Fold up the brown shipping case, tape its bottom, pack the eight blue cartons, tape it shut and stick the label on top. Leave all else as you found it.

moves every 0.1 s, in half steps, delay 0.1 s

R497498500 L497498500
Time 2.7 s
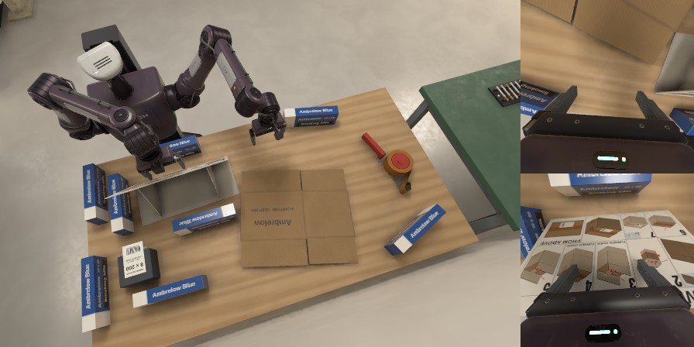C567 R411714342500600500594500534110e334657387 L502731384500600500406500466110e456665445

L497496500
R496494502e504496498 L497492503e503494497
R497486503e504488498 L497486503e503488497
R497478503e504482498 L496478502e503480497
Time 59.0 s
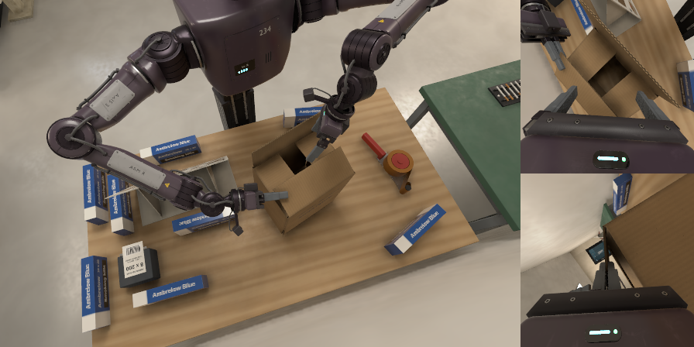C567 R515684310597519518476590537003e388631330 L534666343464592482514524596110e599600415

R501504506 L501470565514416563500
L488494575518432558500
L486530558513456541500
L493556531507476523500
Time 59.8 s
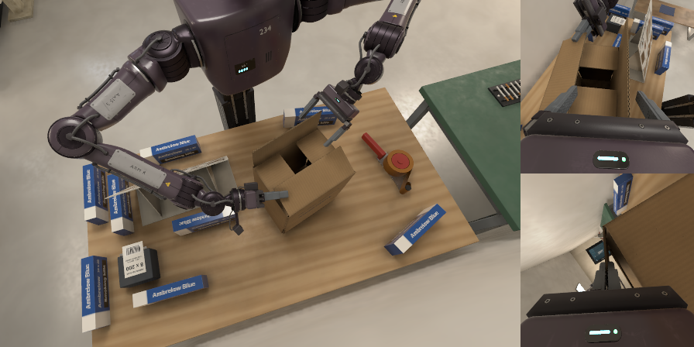C567 R515684311597519517476590537003e388631329 L536672355441570461444500583110e608623453

L527510463
L526520464
R499504504500498500500 L522532466e504502470
L519542469e500502472
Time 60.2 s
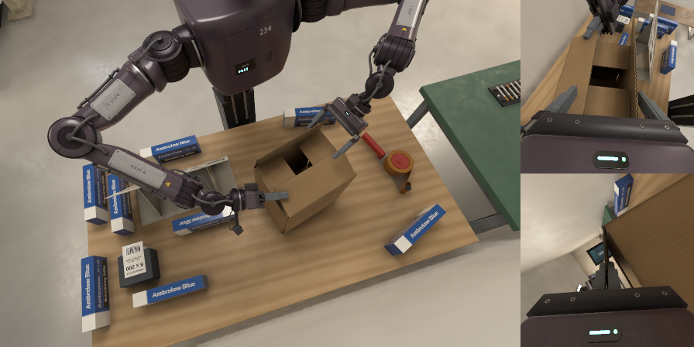C567 R515685310597519516477590537003e388631330 L542676347440570462445499584110e609623446

Re505498494 L515548478
R499502507502496501517 L510548490
R498502506 L505532497
hold
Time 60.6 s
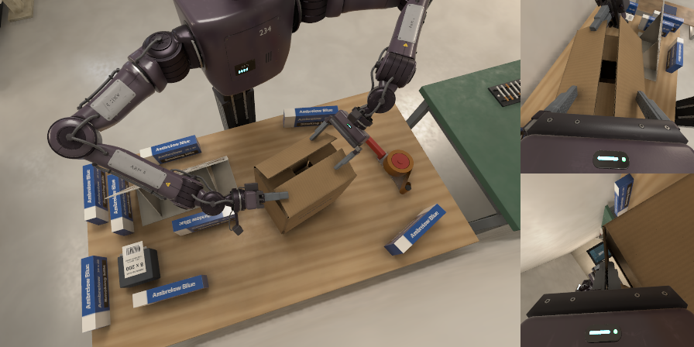C567 R515685310597519516477590537003e388631329 L544683343440570461445499584110e609624442

hold
hold
hold
R497498500500498500500
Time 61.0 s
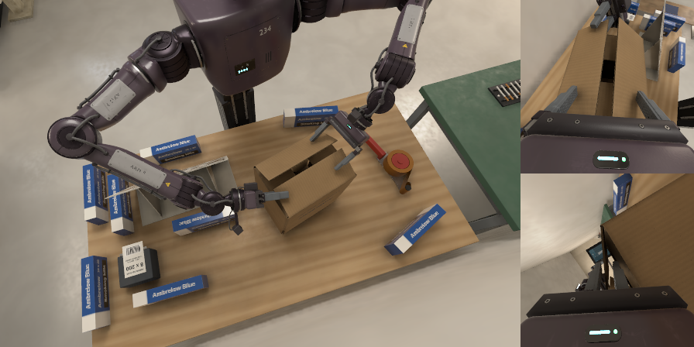C567 R515685311597519517476590537020e388631329 L544683342440570460445500583110e609624442

R481494498
R459490493 L499516504
R442488492 L499526504
R438488491 L499538504
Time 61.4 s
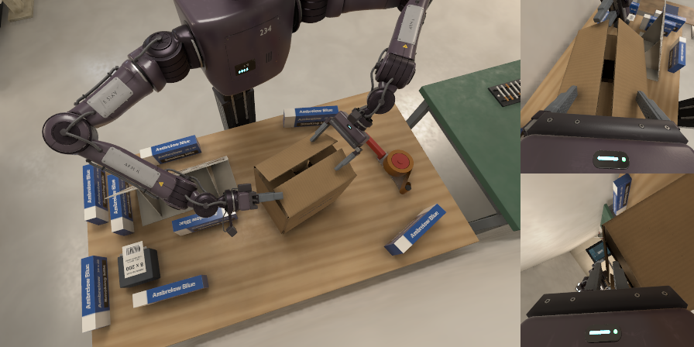C567 R509684310597519518476590537020e385630332 L545684342440570460445500583110e609624442

R448488491 L499542504
R461490494 L501540506
R480496496 L501530506
hold
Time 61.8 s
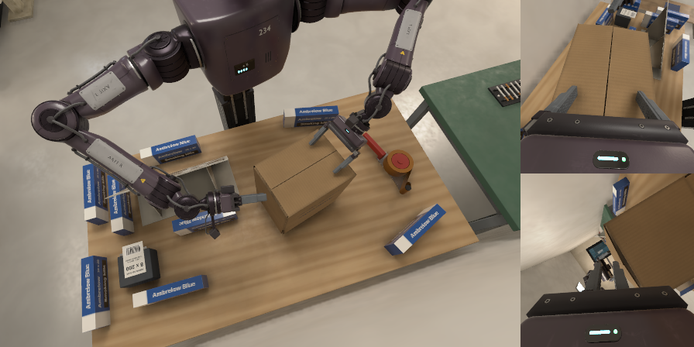C567 R498682308597519517476590537020e377629340 L545689342440570460445501583110e609626441

hold
hold
R483476499 L499494507
R465450495 L499468507
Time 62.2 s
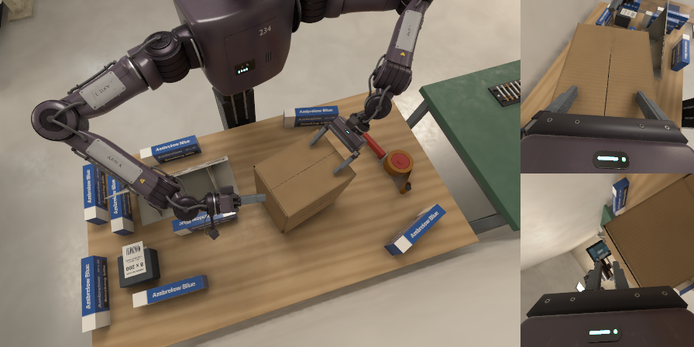C567 R498682308597519518476590537020e377629340 L545689342440570460445500583110e609626441

R473414499 L498440506
R490392502 L496424505
R499404504 L499416504
R502432504 L499418504
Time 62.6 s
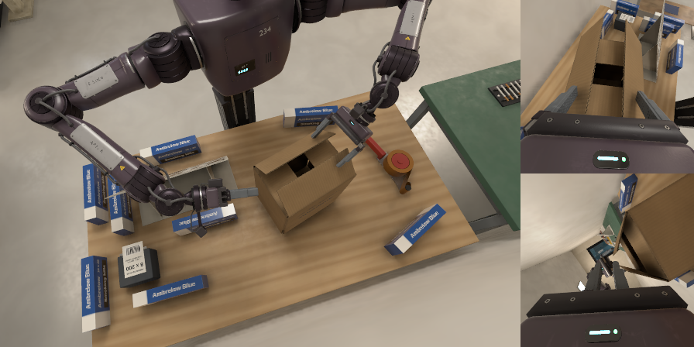C567 R493662307597519517476590537020e371628349 L545675342441570461444500583110e609623442

R503464503 L500434503e497472497
L499454502e498478496
L499476502
hold
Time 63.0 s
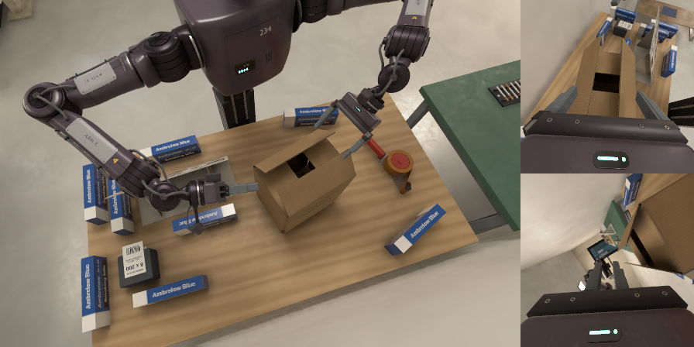C567 R494656307597519518476590537020e370628351 L545663342441571461445500583110e609618443

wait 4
L500500503
L502500504
hold
hold
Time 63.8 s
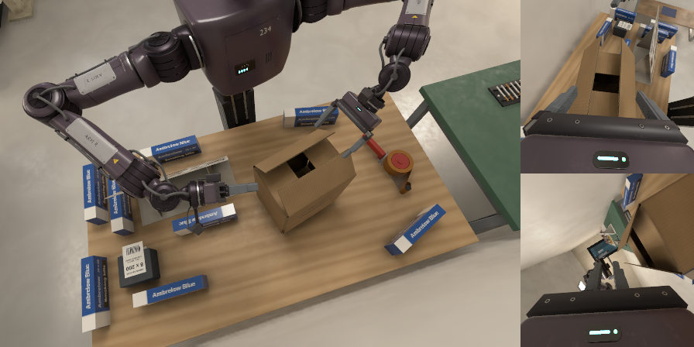C567 R493656307597519518476590537020e370628351 L545663342441571461445500583110e609618443

hold
B501502500
B501509502
R500498503 B502519506
B504529509
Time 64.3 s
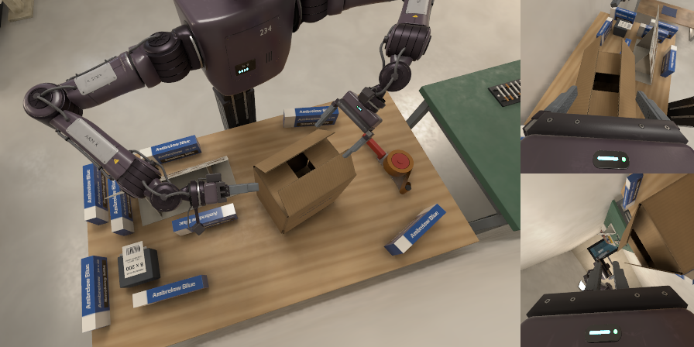C567 R494656307597518518476590537020e371628351 L546663343441571461444500583110e610618444

B505538511
B506546514
B507552516
B507557517
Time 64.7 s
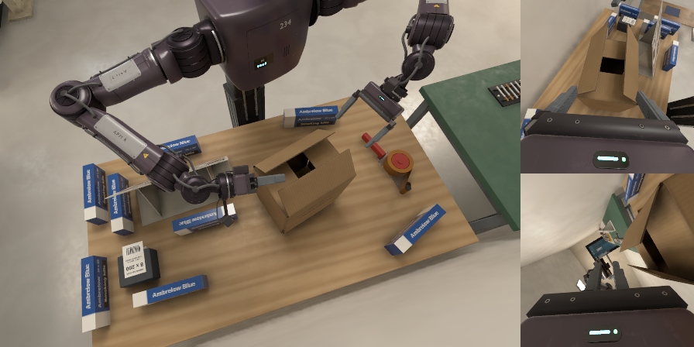C567 R514656314596519521474590536020e389628353 L564663351443571459441500581110e624618455

B507559518
B508561519
B508561518
B507560518
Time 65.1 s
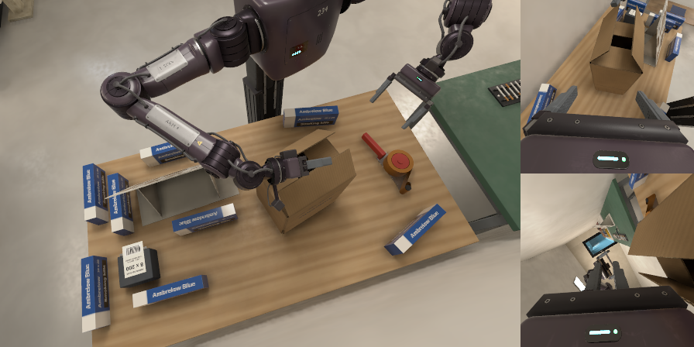C567 R544656326595519526473590535020e417628359 L593663366445571456437500578110e647618472

B507557517
B507552516
B506545514
B505538512
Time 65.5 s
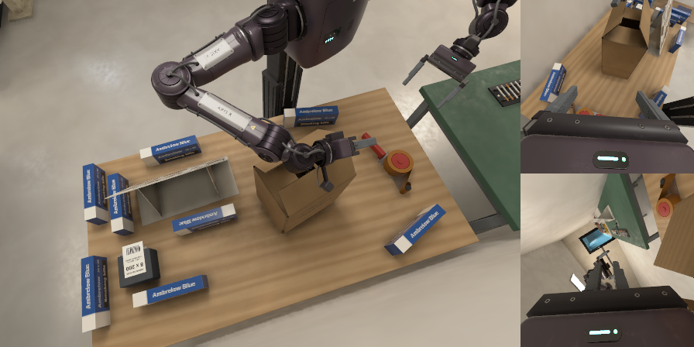C567 R574656340593519531471590533020e445628365 L620663382447570453433500574110e668618491

B504529508
B502520505
B501510503
hold
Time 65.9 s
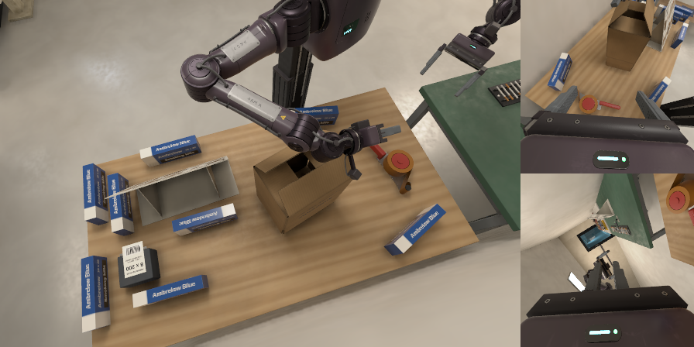C567 R590656347592519534470590532020e459628370 L634663391448570451431500573110e679618501

hold
hold
hold
hold
